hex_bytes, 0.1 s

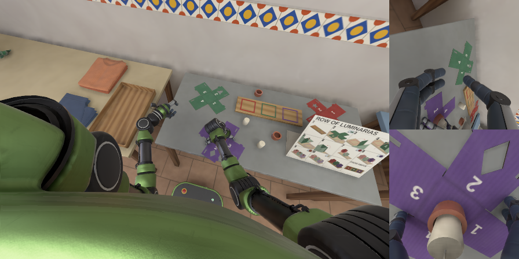R 170 905 363, 0 100 0, -99 0 -12, 126, tips 0 -92 134, 12 92 135, -12 91 135. L -121 735 512, 41 65 64, 45 -76 47, 33, tips 0 26 146, 12 -24 146, -12 -24 146. Base. Camera 908, 0 90 45, 100 0 0

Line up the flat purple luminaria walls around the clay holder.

83381480A7FF7FF72000080081F8198007F08108007F0810800800800800800800BE6800800800800800800800800800800800800
